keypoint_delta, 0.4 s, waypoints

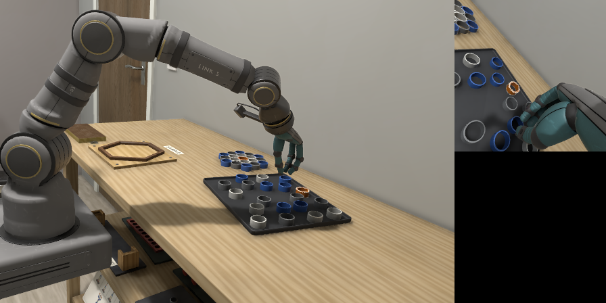R 157 269 809, -1 100 0, 81 1 59, 7, tips 13 30 104, 18 49 105, 3 51 105. Base. Camera 374, 3 28 96, 100 -10 0

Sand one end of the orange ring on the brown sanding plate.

R584566610498499497506499502t500497501i500502501m500500501 B500500500
